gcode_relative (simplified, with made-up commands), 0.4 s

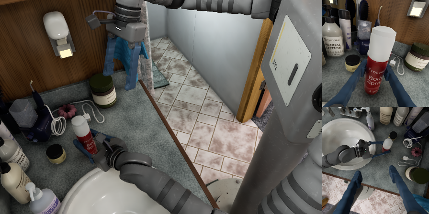R 541 -4 315, 22 25 -94, 76 -65 0, 76. L 684 39 82, 77 -59 -26, -61 -79 0, 41. Camera 397 549 789, 4 -68 -73, -100 -3 -3

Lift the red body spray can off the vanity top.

T2 G91 G1 X-15.8 Y-4.5 Z32.8 A0.0 B0.0 C-1.1 S31.6
